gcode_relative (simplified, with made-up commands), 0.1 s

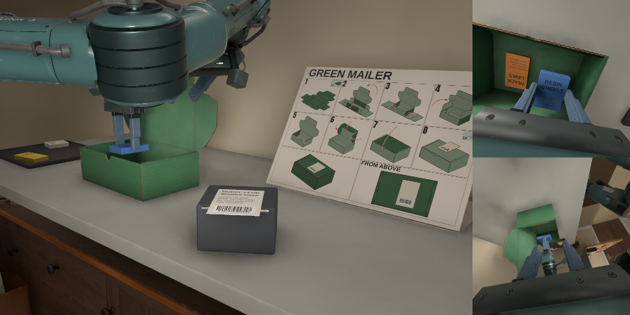R 471 -237 1084, -1 71 -70, -100 -1 1, 44. L 525 41 949, 0 -2 -100, -2 100 -2, 53. Base. Camera -47 -865 1159, 70 67 -23, 69 -72 0

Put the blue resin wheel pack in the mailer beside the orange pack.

T2 G91 G1 X-0.9 Y-0.7 Z-18.5 A0.1 B0.1 C-0.2 S41.0
